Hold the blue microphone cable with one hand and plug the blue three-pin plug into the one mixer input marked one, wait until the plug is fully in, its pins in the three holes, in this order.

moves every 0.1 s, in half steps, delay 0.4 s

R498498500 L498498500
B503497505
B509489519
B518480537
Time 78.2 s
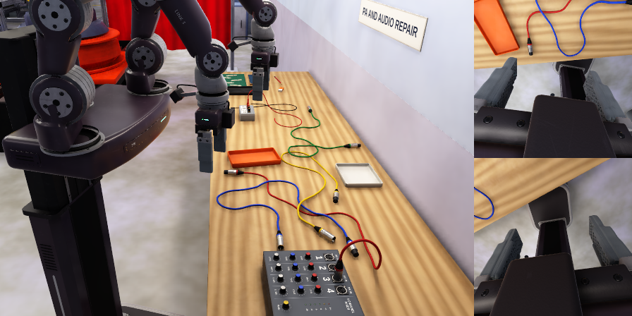C527 R488605450500600500476500403094e445493445 L518594536501600499476499403094e465492534

B526472552
B531467561
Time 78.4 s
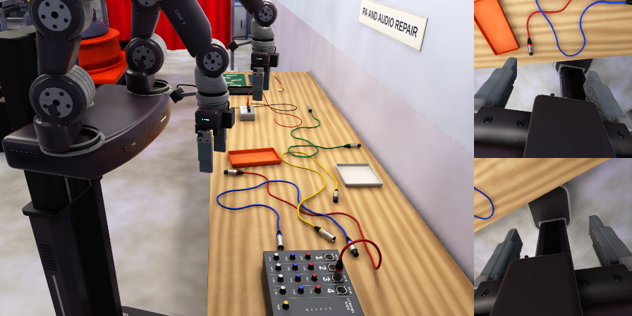C527 R488605450500600500476500403094e445493445 L518594537501600499476499403094e465492534

B533465564
L502500498 B530469559
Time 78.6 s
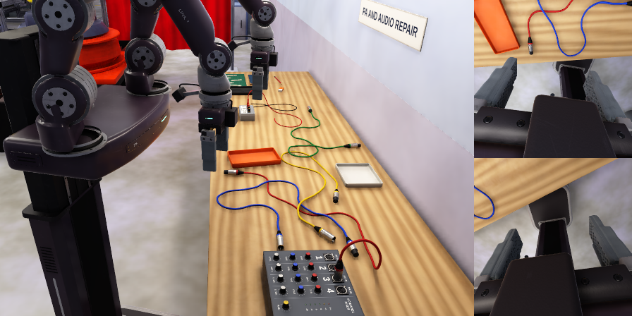C527 R492604450501600500481500402094e450493442 L517594539501600499481499402094e465492532

B524474549
B516482533
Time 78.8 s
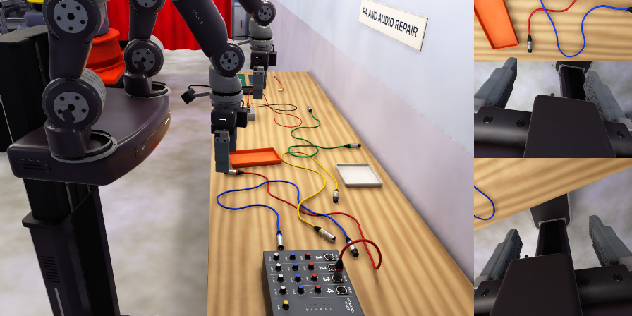C527 R500605448501600500490500400094e458493437 L517594539501600499490499400094e466492529

R490496506 B507492515
hold
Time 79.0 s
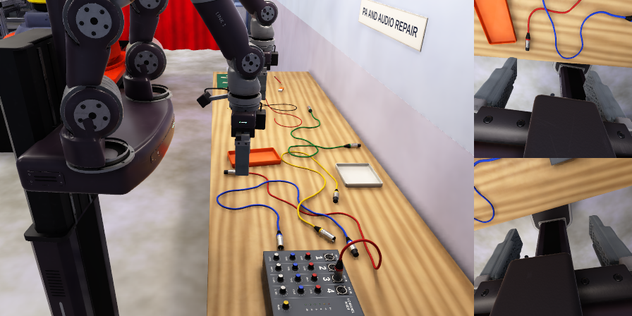C527 R509605447500600500499500400094e468493434 L518594539501600500499500400094e467492525

hold
hold
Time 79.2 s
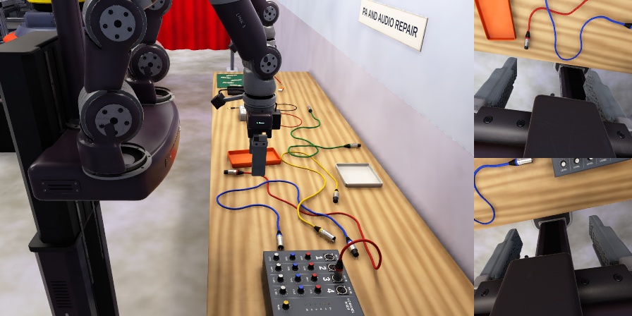C527 R514605448500600500504500400094e473493432 L519594540500600500504500400094e467492523

hold
hold
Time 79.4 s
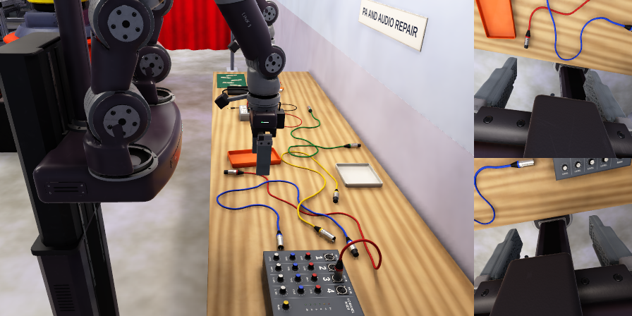C527 R514605449500600500505500400094e473493432 L518594540501600500505499400094e467491523

hold
hold
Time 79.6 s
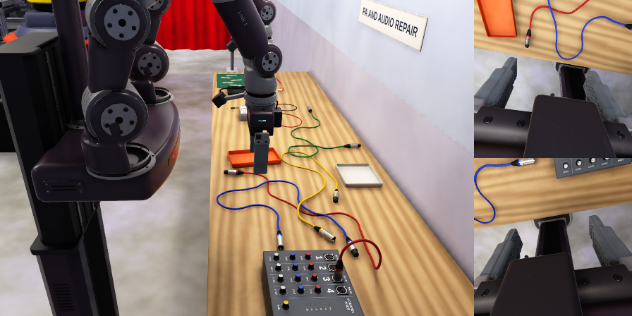C527 R513605449501600500505500400094e473493432 L517594541501600499505499400094e467492523

hold
hold
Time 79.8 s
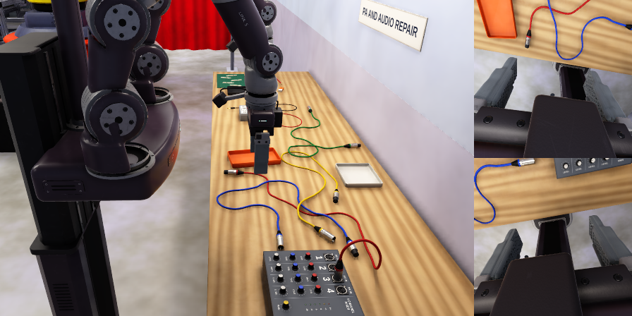C527 R513605449500600500505500400094e474493432 L518594541501600499505499400094e468492523

hold
R508508502502498494500 L500508494500504500500
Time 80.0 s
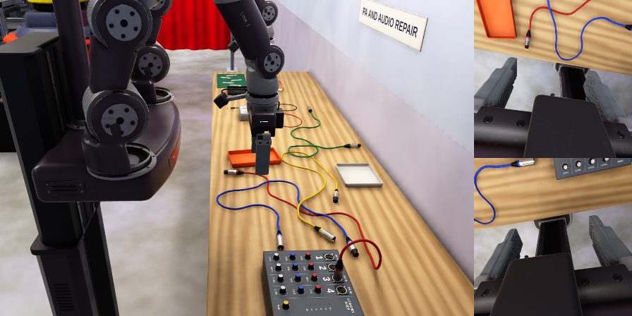C527 R514605449500600500505500400094e474493432 L518594540501600499505499400094e468492523

R518520509505496489500 L501522488500508500493
R532534519510494480500 L505540481500514500500
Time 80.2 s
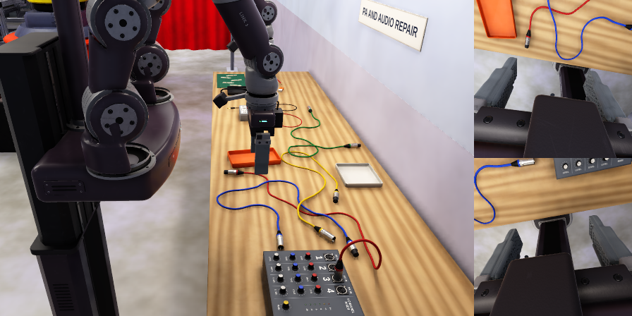C527 R513605449500600500505500400094e474493432 L518594541501600499505499400094e468492523

R544546529512492472500 L507554475500518500488
R549550534513490466500 L509564469500522500500
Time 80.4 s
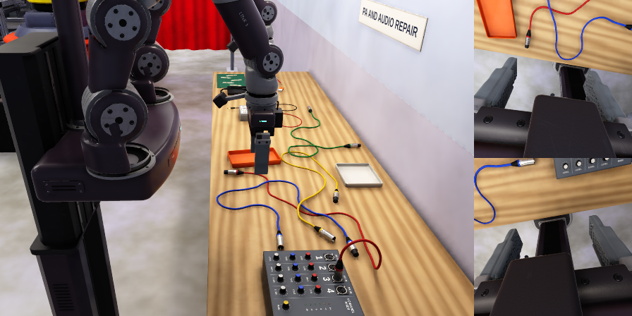C527 R514605449502600500506500400094e474493432 L518595540501600499504499400094e468492523

R550550539516488465500 L509570467501526498494
R545546539516488463500 L509572467501526498500
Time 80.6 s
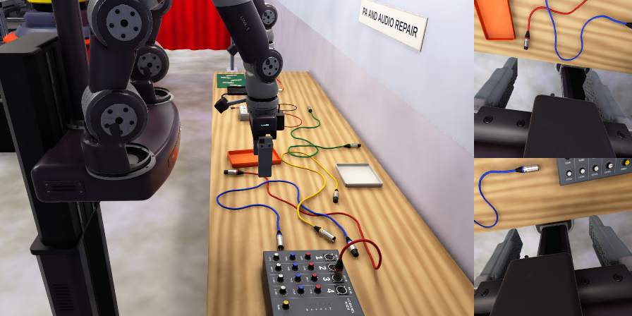C527 R516608450506600502507502400094e475494432 L518597539500600499501499400087e469492523

R541542540514488463500 L509570467500524500494
R534538543514486463500 L510570465498526499500
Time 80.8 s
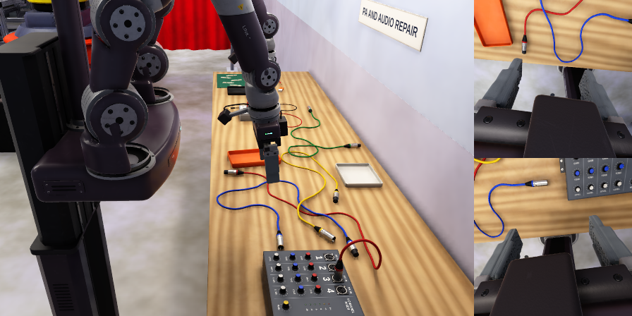C527 R523615455519598508512506401094e480498436 L519606535500600500492500400081e476496523

R530534543514486463500 L509570467499526498494
R527530545516488463500 L507572467501526498500
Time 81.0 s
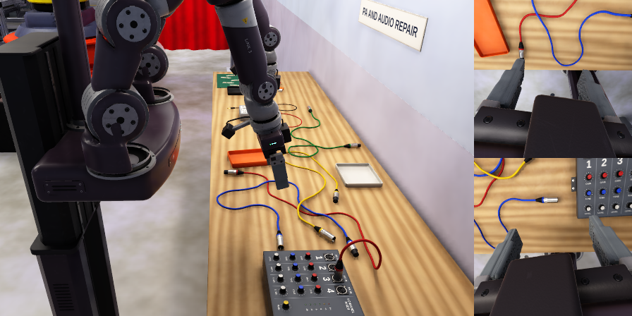C527 R528620459530594515517510402094e484502438 L521614532500600500482500402075e481500523

R524528542516490465500 L509572467501524498494
R523526531514494464500 L510572465499524498500
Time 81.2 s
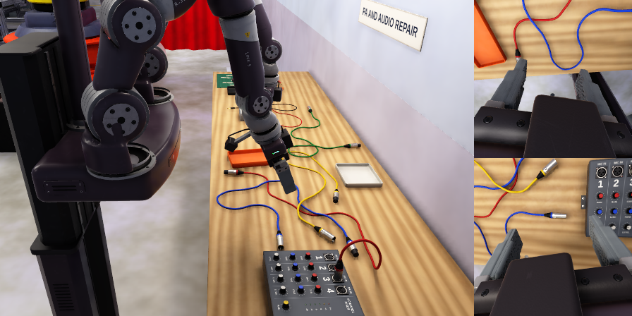C527 R532624463541589520523512403094e488507441 L522621529499600500473500404069e487505522

R523524523513500462500 L512572466499526498494
R522520510510508463500 L509570467501526498500
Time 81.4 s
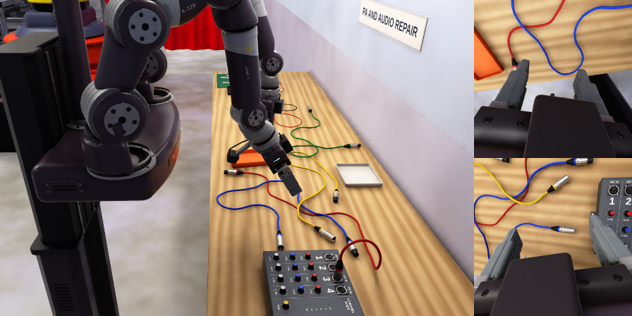C527 R536628468552581527529513405094e491513445 L523629526499600500465500407063e492510521

R518518501509512467500 L509570467501524498494
R511512497507512475500 L509572467499524498500
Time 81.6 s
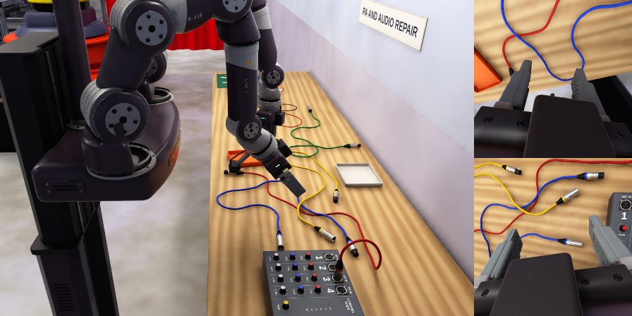C527 R538631472560573532533514407094e494520448 L524637522500600500457500410057e497516519

R505508497505508483500 L511572468498526499495
R503502497503504490500 L510566470500524500500
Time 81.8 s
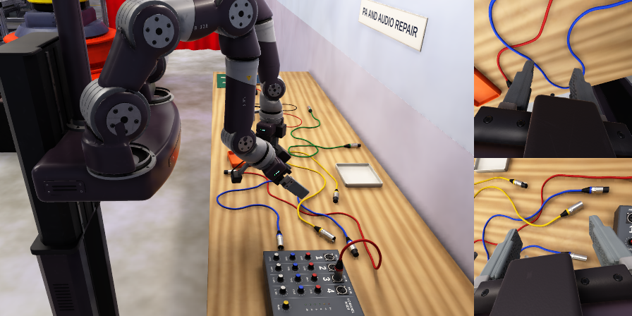C527 R541633474570563533532513406094e496528452 L525645519500600500448500415051e501522517

Re490510497 L510560472501522498500
L506544477499516498500
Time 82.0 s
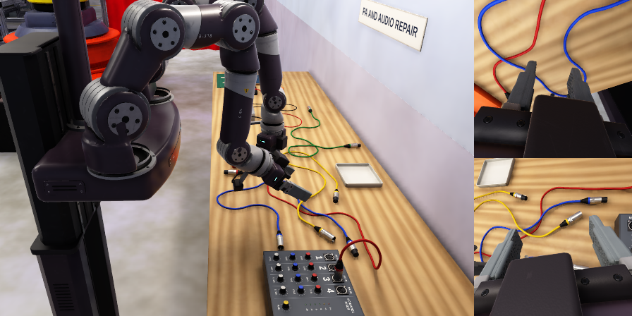C527 R543635473577556532529513405094e496534454 L527653515500600500441500419045e505529515

L502530484499510498500
L502514492501506498500
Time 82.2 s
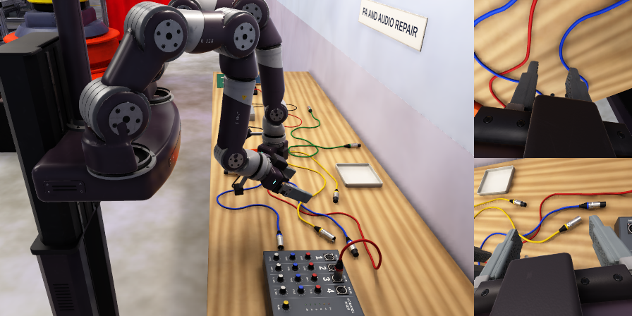C527 R543635473579553531528513405094e496536455 L528660512499600500434499425040e509536513

L501502498501502498497
L498498499500500500497
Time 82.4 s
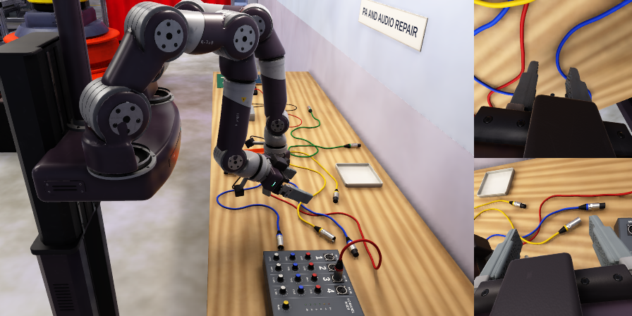C527 R543635473580552531528513405094e496536455 L529666510499600500429499429040e510541511

hold
hold
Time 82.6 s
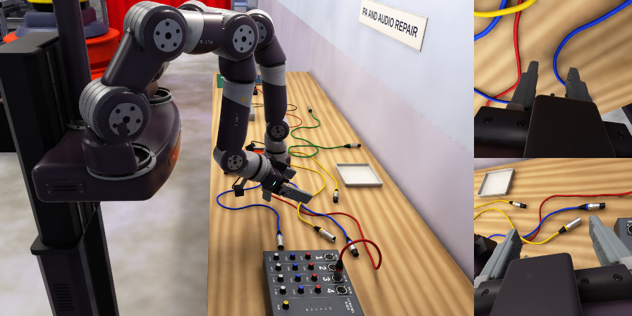C527 R543635473580552531528513405094e496536455 L529668509500600500427500431040e511543510

hold
hold
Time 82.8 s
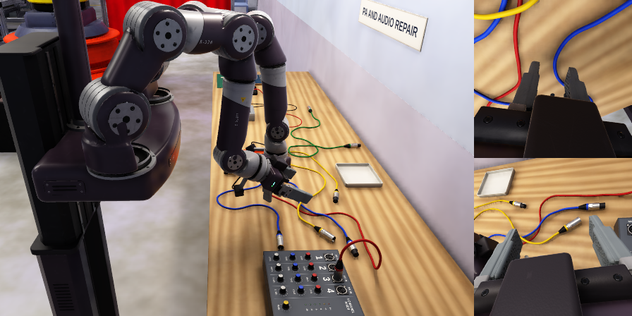C527 R543635473580552531528513405094e496536455 L529668509500600500427500431037e511543510

hold
R496498499 L499496498
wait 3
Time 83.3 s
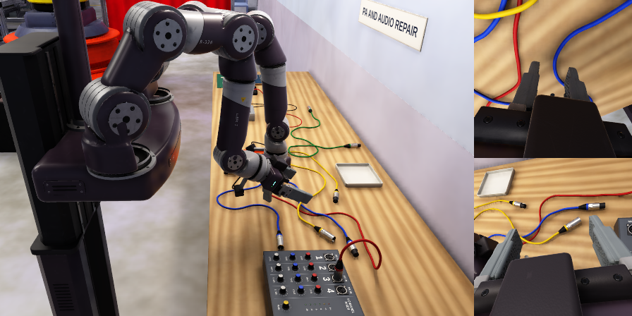C527 R543635473580552531528513405094e496536455 L529668509500600500427500431037e511543510

L496508499501502498496
L497520497501502498488
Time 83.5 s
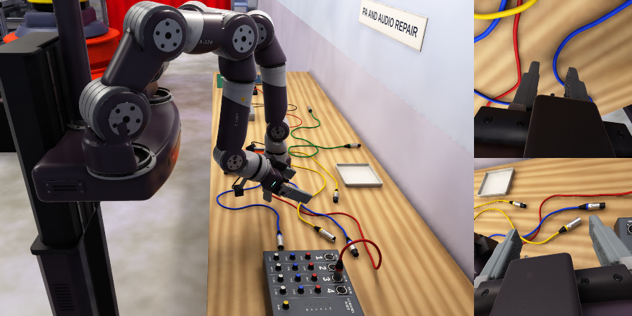C527 R543635473580552531528513405094e496536455 L529667509500600500427500431037e511543510

L496534493
L498540493500502500487
L497536495
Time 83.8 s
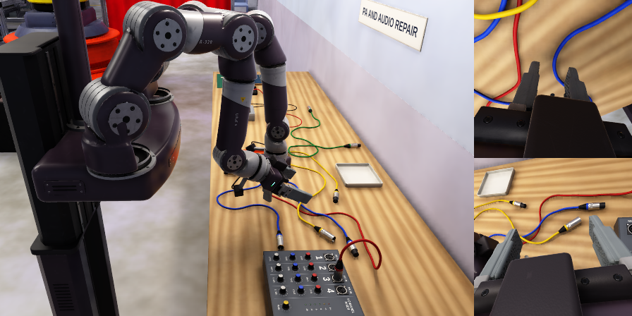C527 R543635473580552531528513405094e496536455 L529667509500600500427500431037e511543510

L497528497
L498518499
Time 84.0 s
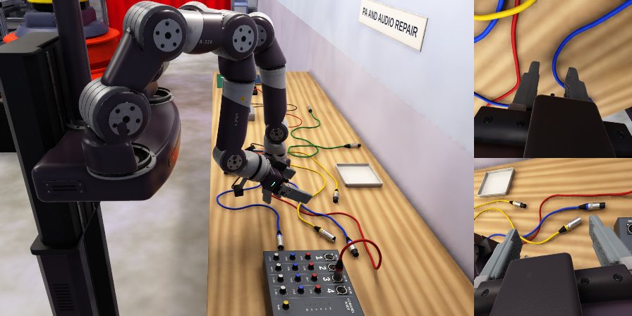C527 R543635473580552531528513405094e496536455 L529670508500600500427500432037e512547509

L498510499
R498498499 L498508499
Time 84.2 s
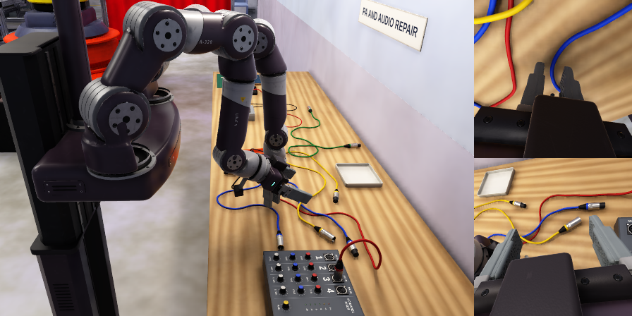C527 R543635473580552531528513405094e496536455 L529675508500600500426500432024e512551509

hold
L498508499500500500500
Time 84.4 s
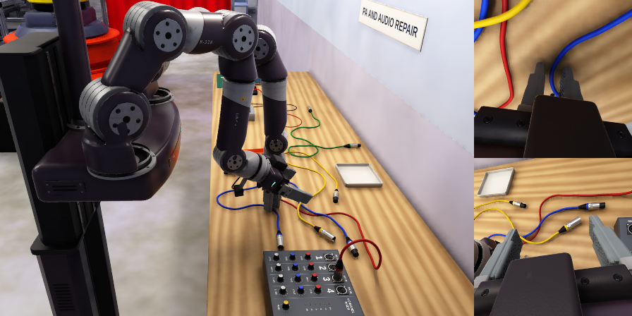C527 R543635473580552531528513405094e496536455 L529678508500600500426500432024e513553509

hold
hold
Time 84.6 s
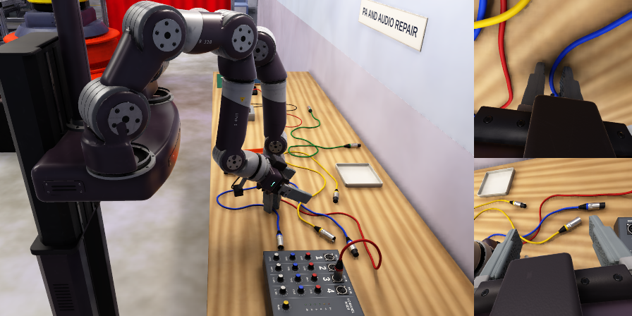C527 R543635473580552531528513405094e496536455 L529678508500600500426500433024e513553509

L498502499
L496498499500500500476
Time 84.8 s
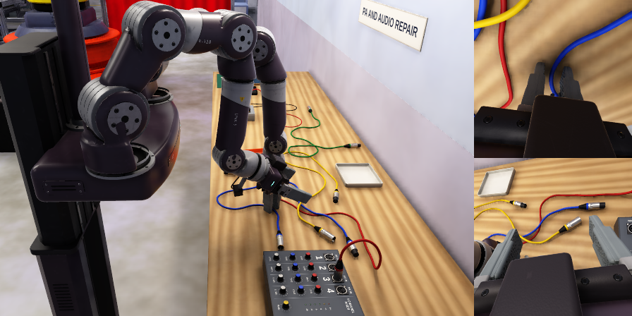C527 R543635473580552531528513405094e496536455 L529678508501600500426500433024e513553509

L496496499
hold
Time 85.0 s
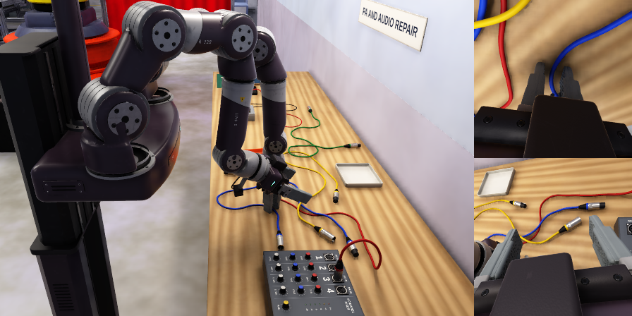C527 R543635473580552531528513405094e496536455 L529678508501600500426500433024e513553509

hold
hold
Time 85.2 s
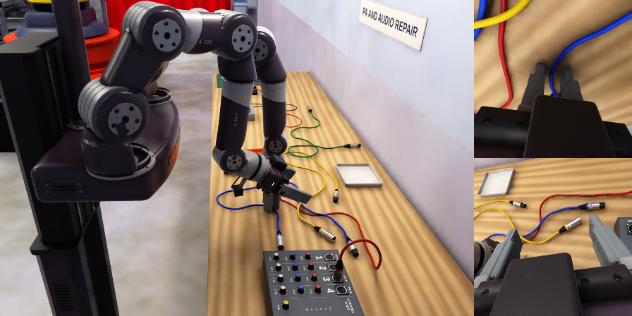C527 R543635473580552531528513405094e496536455 L529678508501600500426500432016e513553509

hold
hold
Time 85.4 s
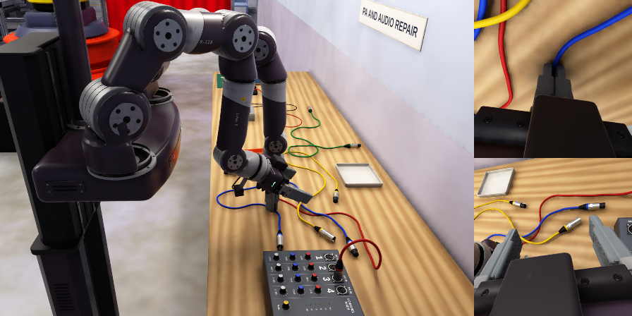C527 R543635473580552531528513405094e496536455 L529678508501600500426500433005e513552509

L498490499
L499478498
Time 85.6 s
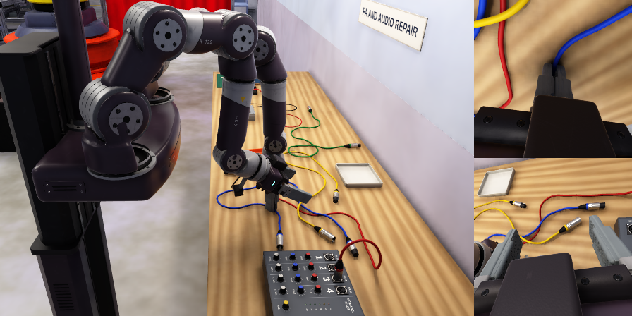C527 R543635473580552531528513405094e496536455 L528677507501600500426500433005e513552509

L503462490502504499500
L506446477503510497500
L509434459504516495500
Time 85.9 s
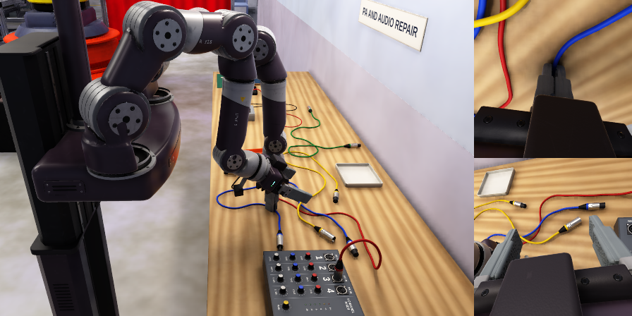C527 R543635473580552531528513405094e496536455 L528677508501600500426500433005e512552509

L511428447504520493500
L515426438505522489500
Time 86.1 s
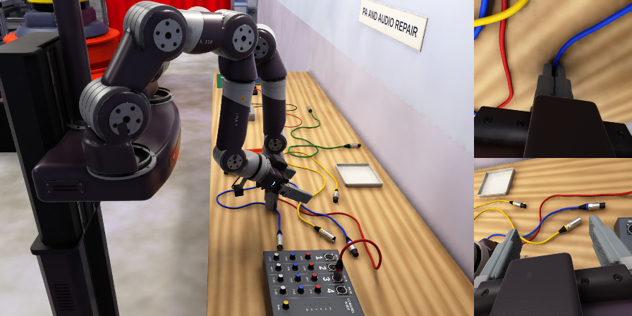C527 R543635473580552531528513405094e496536455 L529675507501600500426501433005e512548508

L514426435505524489500
L509424438507526491500
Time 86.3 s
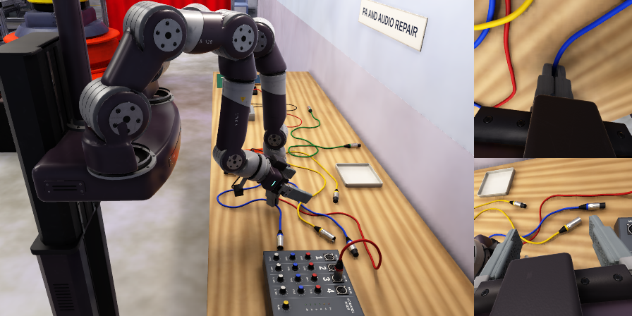C527 R543635473580552531528513405094e496536455 L529670505502600501424502435005e511545507

L511412439511526489500
R498500499500500500500 L498500501500500500500
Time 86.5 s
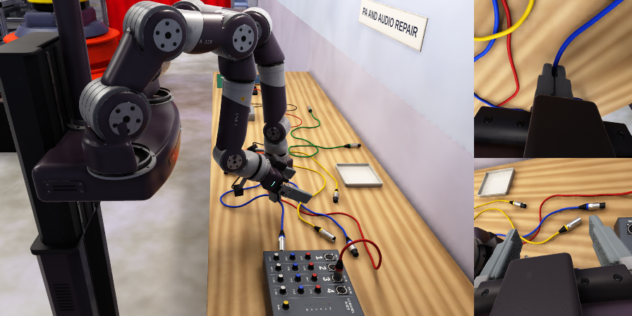C527 R543635473580552531528513405094e496536455 L531661498506600503419506442005e505536500

R498498506 L500524515
L499524510506492510500
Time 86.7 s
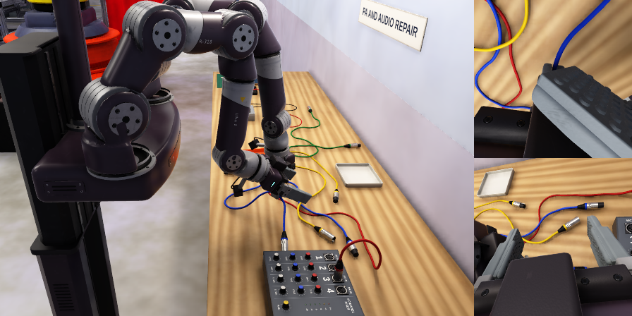C527 R542634471579552531528514405086e496535453 L531655493509600501415508449005e503531497

hold
hold
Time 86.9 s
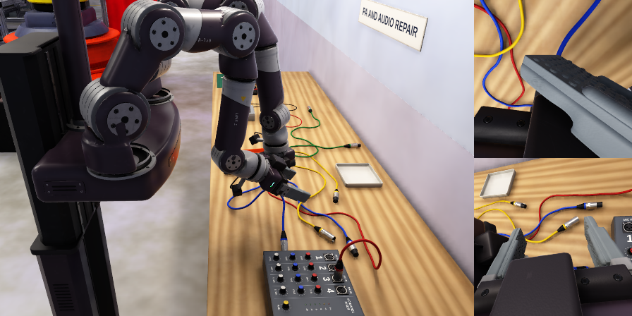C527 R542634470579552533529516406078e497535451 L531649490513599500411512456005e501528498

R492498490499502496500 L502494494
R492498477500504494500
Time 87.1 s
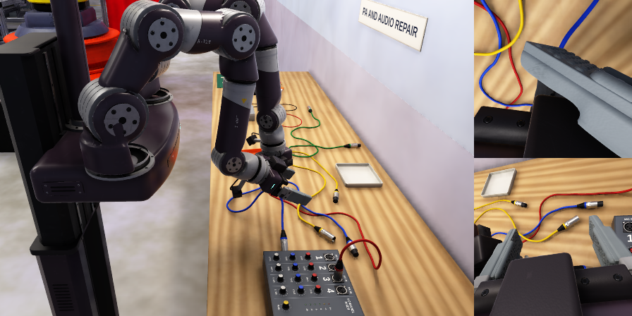C527 R542634470579552533529516406091e497535452 L530654493509600500413508451005e504531498

R491502458499506489500 L505496497
R489502441498508483500 L502498499
